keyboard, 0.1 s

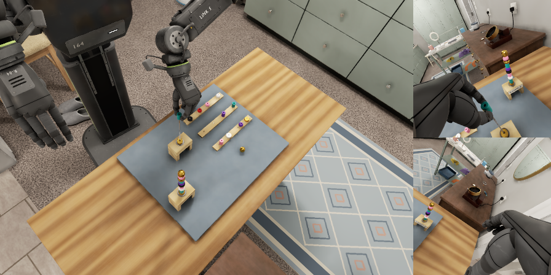R -248 444 282, 0 100 0, 61 0 -79, 81, tips 13 -10 103, 18 89 104, 3 90 105, -11 90 102, -24 88 86. L -29 655 446, -21 95 -22, -72 0 70, 3, tips 13 -28 105, 13 -50 106, 6 -37 56, -9 -35 50, -18 -34 45. Base. Camera 892, 6 87 50, 100 -7 0

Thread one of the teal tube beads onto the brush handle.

L> a1 f2 w1 x3
